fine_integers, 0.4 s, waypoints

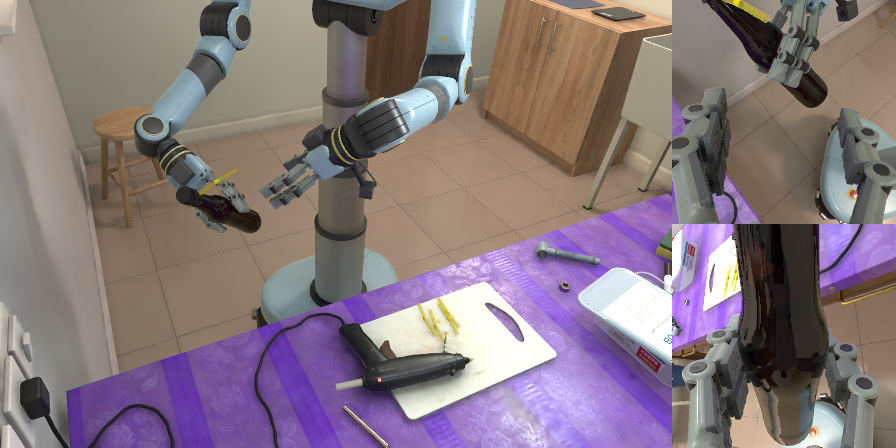R 521 42 922, 8 86 -50, 64 -43 -64, 47. L 490 137 1024, 14 -77 -63, -97 -25 9, 78. Camera 1115 600 1527, -69 -38 -61, -50 87 2
52100,4187,92202,-20220,-6864,-5002,4681,48967,13674,102353,19268,-14339,8363,7816

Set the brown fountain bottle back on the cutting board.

51027,5759,94563,-18626,-1343,-2741,4197,44826,15243,99907,20874,-6551,5967,7819
